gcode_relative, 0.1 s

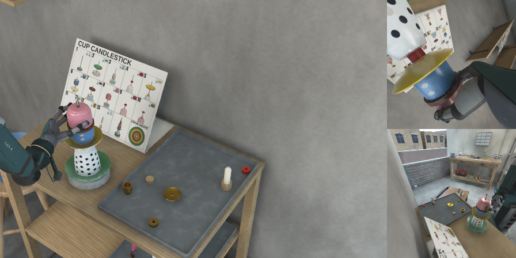R 455 369 251, 95 15 26, -16 99 1, 68, tips 15 6 125, 21 91 128, 4 86 126. Base. Camera 332 -766 1121, 31 70 -64, 92 -38 3

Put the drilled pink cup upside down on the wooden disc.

G91 G1 X0.0 Y0.0 Z0.0 A0.0 B0.0 C0.0 S71.4
M100 (thumb) 0.4 -2.5 0.0
M100 (index) 0.0 2.1 -0.5
M100 (middle) 0.0 2.9 0.2
